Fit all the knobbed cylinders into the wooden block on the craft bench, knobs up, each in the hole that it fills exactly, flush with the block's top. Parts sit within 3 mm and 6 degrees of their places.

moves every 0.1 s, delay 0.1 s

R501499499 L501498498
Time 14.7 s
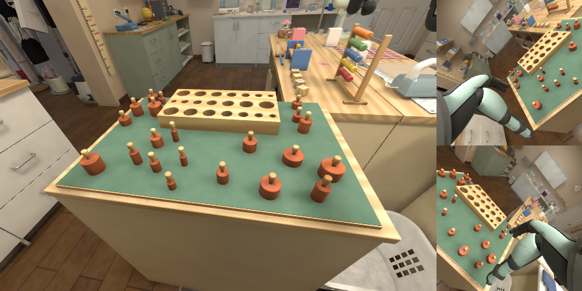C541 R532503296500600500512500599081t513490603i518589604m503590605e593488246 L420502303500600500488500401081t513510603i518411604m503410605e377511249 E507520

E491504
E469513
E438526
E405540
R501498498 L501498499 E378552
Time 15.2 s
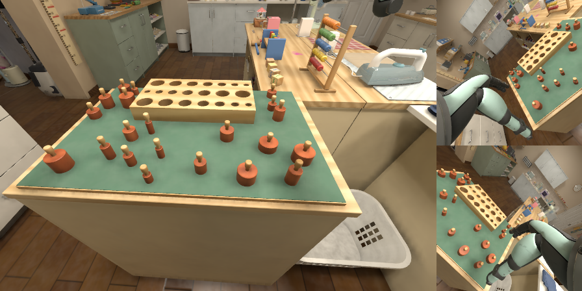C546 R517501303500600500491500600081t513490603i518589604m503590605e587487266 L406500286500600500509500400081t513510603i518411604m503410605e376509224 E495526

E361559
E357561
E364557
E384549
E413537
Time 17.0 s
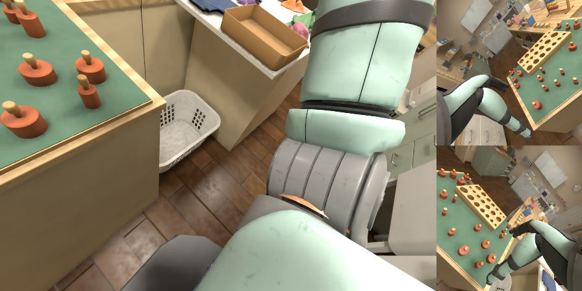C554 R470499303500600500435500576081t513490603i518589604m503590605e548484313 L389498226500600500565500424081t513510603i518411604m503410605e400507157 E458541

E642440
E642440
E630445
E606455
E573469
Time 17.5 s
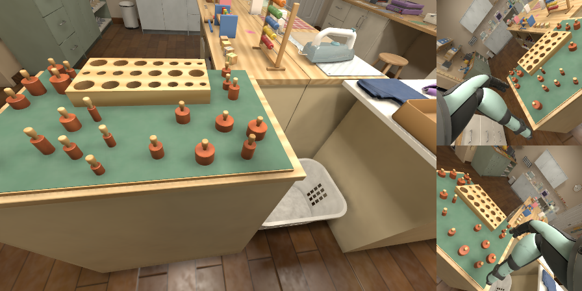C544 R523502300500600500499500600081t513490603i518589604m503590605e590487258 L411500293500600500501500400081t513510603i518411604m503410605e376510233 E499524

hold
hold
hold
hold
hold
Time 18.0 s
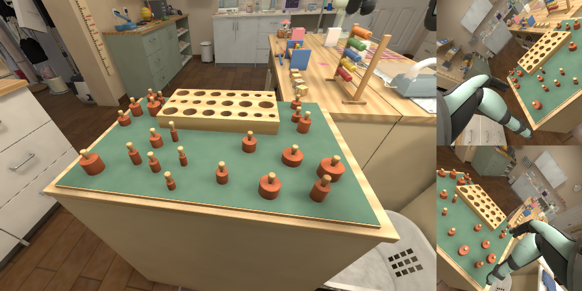C541 R532503296500600500512500599081t513490603i518589604m503590605e593488246 L420502303500600500488500401081t513510603i519411604m504410605e377511249 E507520

hold
hold
hold
hold
Li501500500m501500500
Li502500500
Lm502500500
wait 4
R500489500 Lt500496501i500508501m500505500
R500479500 Lt500490501i500513501m500511500
R500473499 Lt500488501i500513500m500512500
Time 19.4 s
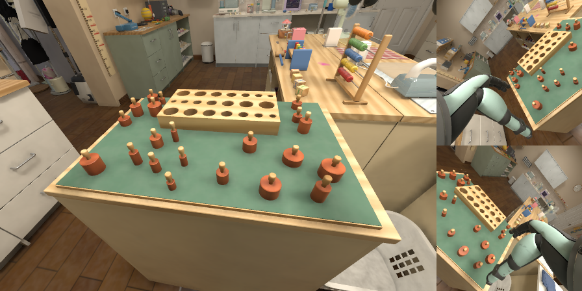C541 R532497296500600499512501599081t513490603i518589604m503590605e591486245 L420502303500600500488500401071t513503605i520422605m506418605e377511248 E507520

R501471499 Lt500487500i500511500m500512500
R501476498 Lt500489500i500512500m500512500
R501483498 Lt500489500i500512500m500512500
R501491499 Lt500488500i500512500m500512500
Lt500489500i500505500m500511500
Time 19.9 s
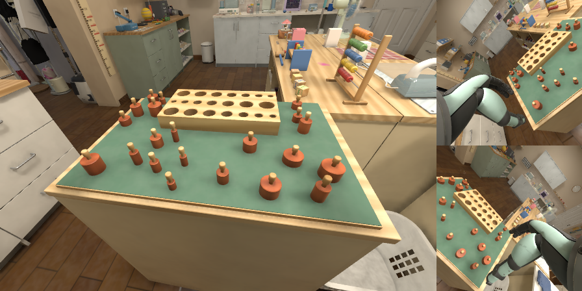C541 R532488296500600499512501599081t513490603i518589604m503590605e586482242 L420502303500600500488500401035t513486605i520439605m506437605e377511249 E507520

Lt500491500i500504500m500505500
Lt500497500m500504500
Lt500498499m500502499
Lt501488497i500507499m500508498
R501498498 L501498498t500496499i500502499m500502499
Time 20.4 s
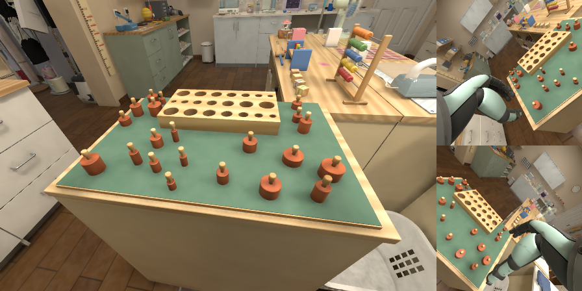C541 R532488296500600500512500599081t513490603i518589604m503590605e586482242 L420502303500600500488500401021t513477604i520443605m506444604e377511249 E507520

R502497498 L502497497t501490498i500505499m500504499
R502498498 Lt499505501i500497500m500497501
L501497498i500497501
hold
Lt500503501
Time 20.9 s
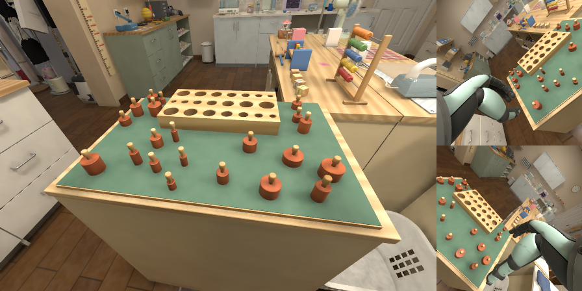C541 R532488296500600500512500599081t513490603i518589604m503590605e586482242 L420501303500600500488500401022t513478604i520443605m506443605e377511249 E507520

R501497498 L501497498
R500490495e498490494 L501490495501500500500e501495503
R500481494501500500500e498478487 L500480494e500486500
R500475494e498472486 L500475494e500477496
R501477497e498473490 L501477496e500476496
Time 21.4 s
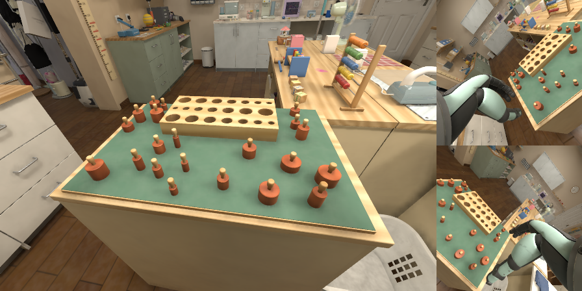C538 R533489300500600501512499599081t513490603i518589604m503590605e585483242 L421503307500600501488501401024t513479605i520443605m506443605e378515254 E507520

R502484502e499478495 L502484501e500480497
R502495506499500500500e500489500 L502494505e500489500
R502502505e500498502 L502500505499500500500
hold
hold
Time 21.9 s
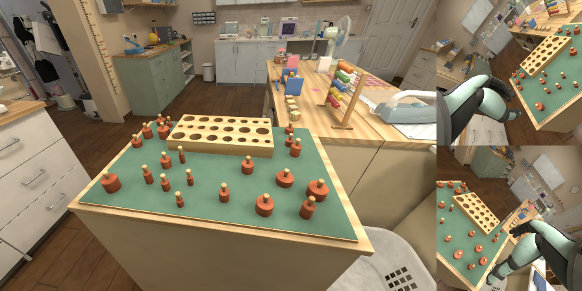C537 R534494306500600499512501599081t513490603i518589604m503590605e585484244 L422507313500600499488499401024t513479605i520443605m506443605e379516257 E507520

hold
L500497496
B504500498
B516500493
R502500503 B530500486
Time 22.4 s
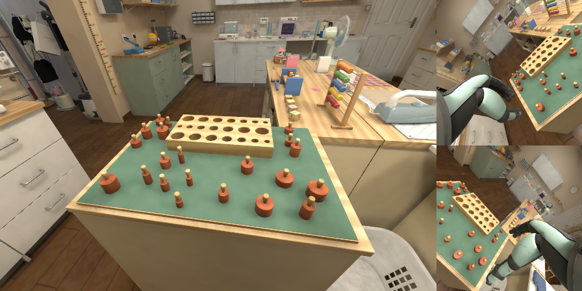C536 R533493306500600501512499599081t513490603i518589604m503590605e586484247 L422506313501600501488501401024t513479605i520443605m506443605e379516260 E507520

B541499481
B547499478
B548499478
B543499480
B533500485
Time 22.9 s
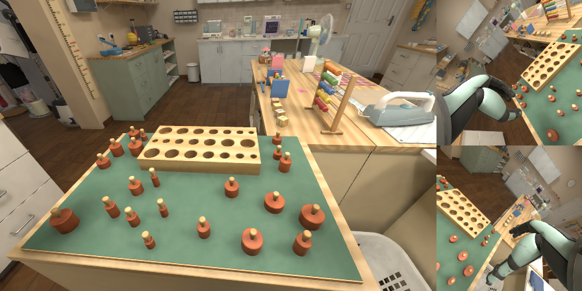C537 R534494305500600499512501599081t513490603i518589604m503590605e585483242 L422507312500600499488499401024t513479605i520443605m506443605e378515255 E507520

B518500492
hold
hold
hold
hold
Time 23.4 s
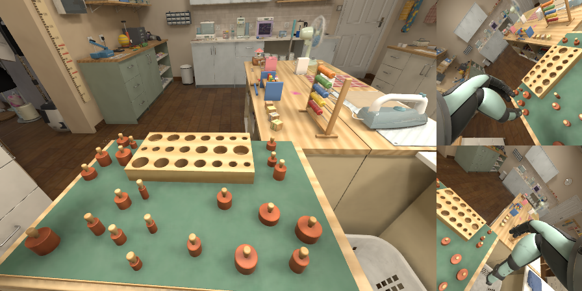C536 R533493305500600500512500599081t513490603i518589604m503590605e586484245 L421506312500600500488500401024t513479605i520443605m506443605e379516258 E507520

hold
hold
hold
hold
hold
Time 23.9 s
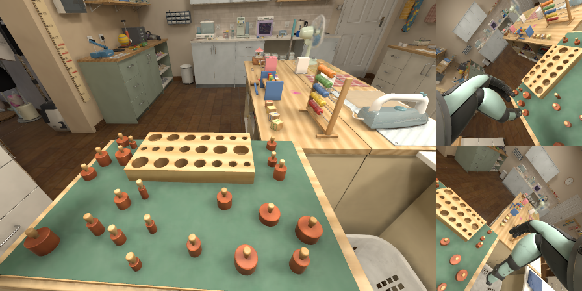C537 R533493305500600500512500599081t513490603i518589604m503590605e585483244 L422507312500600500488500401024t513479605i520443605m506443605e379516257 E507520

hold
L504500501
L515503504500499501500
L535509508499499502500
L559518511499499504500
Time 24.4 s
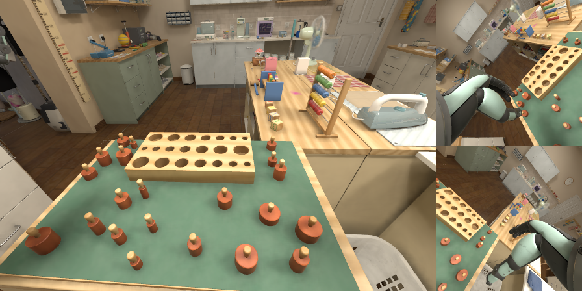C536 R534493305500600500512500599081t513490603i518589604m503590605e586483244 L429509314499600499489499401024t513479605i520443605m506443605e381514261 E507520

L579529511500499505500
L594541505502500504500
L601552493503502502500e552495548
L600560478503504500500e559500547
L592564464502507498500e562504541
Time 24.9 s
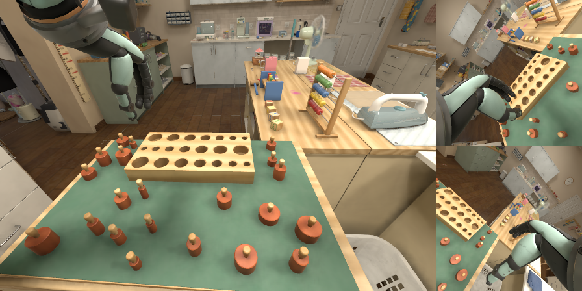C537 R533493305500600500512500599081t513490603i518589604m503590605e585483244 L478534314491600501487500401024t513479605i520443605m506443605e406509284 E507520

L578563453501509495500e560509533
L560556449499509494500e554514526
L542546452497508494500e543515519
L527532462497506495500e530513513
L513517478498504497500e516509507
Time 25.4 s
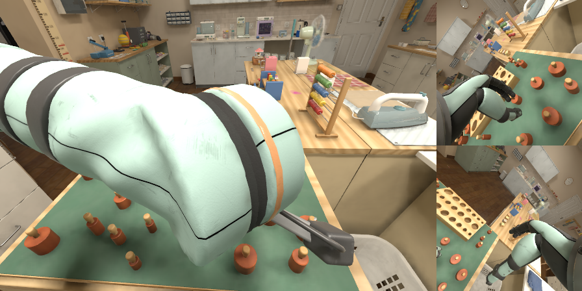C537 R533493305500600500512500599081t513490603i518589604m503590605e585483244 L508563289499600501473500404024t513479605i520443605m506443605e433513296 E507520

L504506491
L500500497
hold
hold
hold
hold
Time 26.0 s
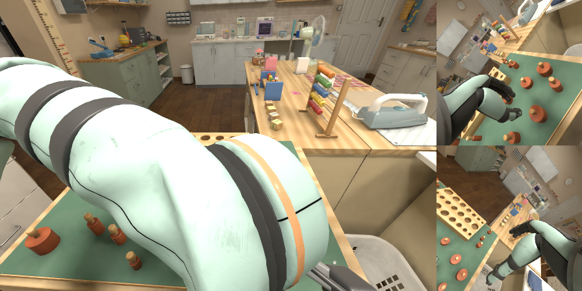C537 R533493305500600500512500599081t513490603i518589604m503590605e585483244 L509564288500600500472500404024t513479605i520443605m506443605e435514296 E507520

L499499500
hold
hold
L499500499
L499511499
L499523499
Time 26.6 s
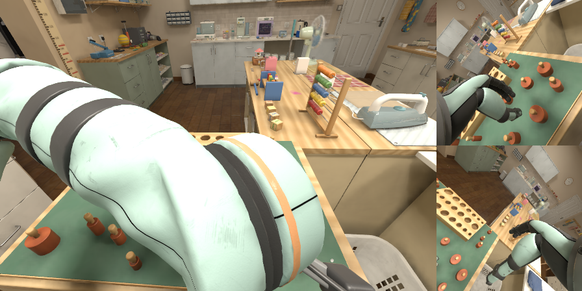C536 R533493305500600500512500599081t513490603i518589604m503590605e585483244 L509565289500600500472500404024t513479605i520443605m506443605e435515297 E507520

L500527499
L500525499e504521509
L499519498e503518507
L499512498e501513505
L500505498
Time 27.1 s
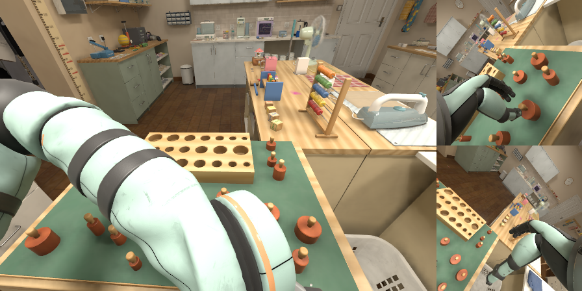C537 R533493305500600500512500599081t513490603i518589604m503590605e585483244 L509579288500600500472500404024t513479605i520443605m506443605e437523301 E507520

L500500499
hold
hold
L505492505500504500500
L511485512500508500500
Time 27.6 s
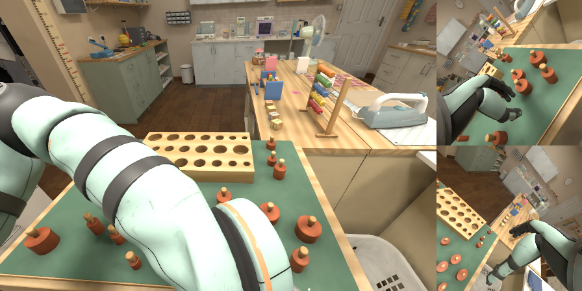C537 R533493305500600500512500599081t513490603i518589604m503590605e585483244 L509579289500600500471500404024t513479605i520443605m506443605e437524301 E507520

L517488518500511500500
L519496522500513500500
L517502520500513499500
L514506516501510499500
L508508508501506499500
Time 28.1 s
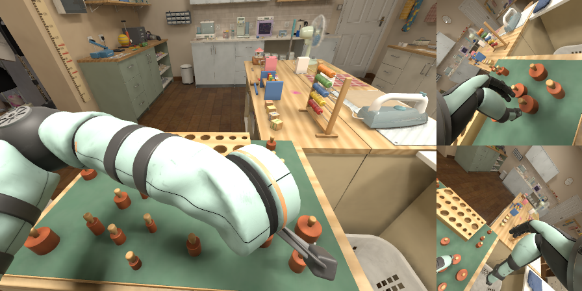C537 R533493305500600500512500599081t513490603i518589604m503590605e585483244 L518576299499600499451499413024t513479605i520443605m506443605e436536304 E507520

L503507502
hold
L500500499
hold
hold
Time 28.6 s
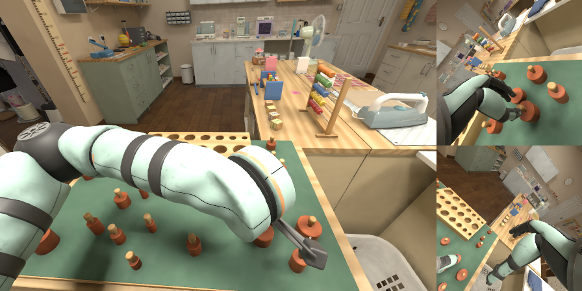C537 R533493305500600500512500599081t513490603i518589604m503590605e585483244 L520579301500600500448500414024t513479605i520443605m506443605e437539304 E507520

L498501497
L496502496
L497501497
hold
hold
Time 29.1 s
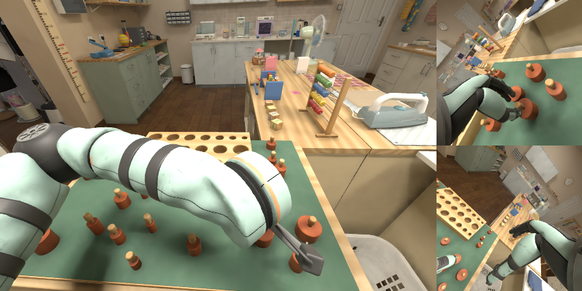C537 R533493305500600500512500599081t513490603i518589604m503590605e585483244 L519580300500600500448500414024t513479605i520443605m506443605e436539304 E507520

L499507499t500496500i500503500m500502500
L499516499t500494500i500505500m500504500e501519501
L500515499i500505500m500504500
L500509499t500495500i500505500m500505500
L499504498t500495500i500505500m500505500
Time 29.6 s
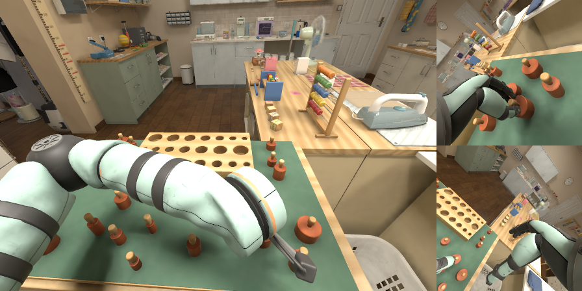C536 R533493305500600500512500599081t513490603i518589604m503590605e585483244 L519587300500600500449500414013t513473605i520448606m506447605e436545305 E507520

Lt500495500i500506500m500505500
Lt500495500i500506500m500505500
L500496500t500499500m500505500
L499486501t500496499i500502499m500501500
L498474505t501493497i499503498m500501498
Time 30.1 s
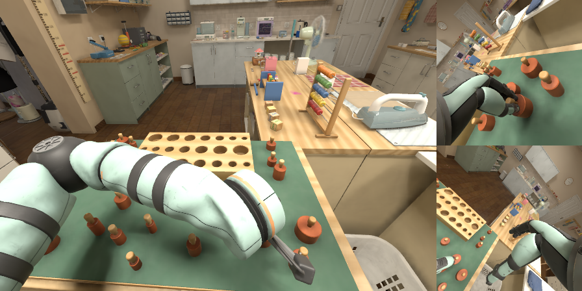C537 R533493305500600500512500599081t513490603i518589604m503590605e585483244 L519584301500600500448500414004t513470605i520453606m506453606e436544305 E507520

L494469517i499502499m500500499
L489469529t501492498i499504499m500503499
L486477539t500494499i499505499
L484485545
L483491547e485516499
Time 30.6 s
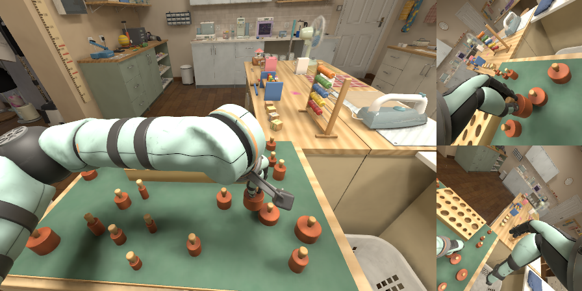C536 R533493305500600500512500599081t513490603i518589604m503590605e585483244 L513572318500600499448500414003t513468605i520453606m506453605e427541303 E507520

L483495548
L483496548
L483496547
L484496546501500500500
L485498544
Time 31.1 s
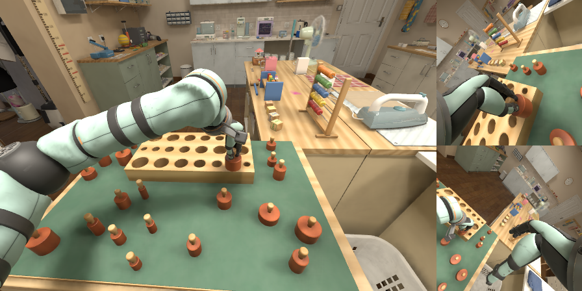C536 R533493305500600500512500599081t513490603i518589604m503590605e585483244 L504570345500600499448499414003t512469605i520453606m506453605e424547303 E507520

L486499540
L488499534t502493498
L491501527
L493503521
L495505513
